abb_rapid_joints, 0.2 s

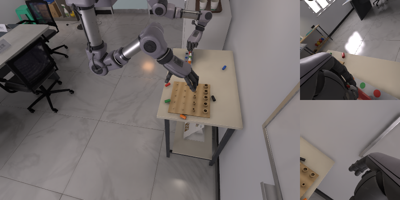R joints -11 4 136 2 -88 2, 380 -280 357, 0 0 -100, 100 0 0, 96, tips 15 -12 123, 26 105 124, 5 106 125, -16 106 122, -40 102 103. L joints 20 13 61 42 -104 -127, 402 309 131, 1 -1 -100, 53 85 -1, 0, tips 18 -41 123, 22 -62 126, 5 -46 121, -12 -41 57, -27 -39 53. Torso joints 668. Base. Camera 414 -779 849, -22 60 -77, 97 23 -10
T_ROB_R: MoveAbsJ [-11.1,3.5,136.3,2.1,-88.2,2.5], vmax, fine, tool0;
T_ROB_R: g_MoveTo 96.0;
T_ROB_R: Set_thumb [15.0,-12.1,123.1];
T_ROB_R: Set_index [25.9,105.4,124.4];
T_ROB_R: Set_middle [5.0,106.3,125.3];
T_ROB_R: Set_ring [-16.1,106.2,121.7];
T_ROB_R: Set_little [-39.7,102.0,103.2];
T_ROB_L: MoveAbsJ [19.7,12.7,60.6,41.8,-103.9,-127.3], vmax, fine, tool0;
T_ROB_L: g_MoveTo 0.0;
T_ROB_L: Set_thumb [17.9,-40.6,123.4];
T_ROB_L: Set_index [21.7,-61.8,126.4];
T_ROB_L: Set_middle [5.0,-46.1,121.0];
T_ROB_L: Set_ring [-11.6,-41.2,57.2];
T_ROB_L: Set_little [-27.5,-38.9,52.6];
Set_torso [667.7];
Set_base [0.0,0.0,0.0];

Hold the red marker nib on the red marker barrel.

T_ROB_R: MoveAbsJ [-11.2,3.7,136.3,2.2,-88.2,2.6], vmax, fine, tool0;
T_ROB_L: MoveAbsJ [20.4,12.0,59.5,39.6,-105.0,-129.5], vmax, fine, tool0;
T_ROB_L: Set_thumb [14.8,-53.4,118.4];
T_ROB_L: Set_index [20.2,-44.1,119.8];
T_ROB_L: Set_middle [5.0,-50.5,122.9];
T_ROB_L: Set_ring [-11.5,-41.2,57.1];
T_ROB_L: Set_little [-27.2,-39.0,52.5];
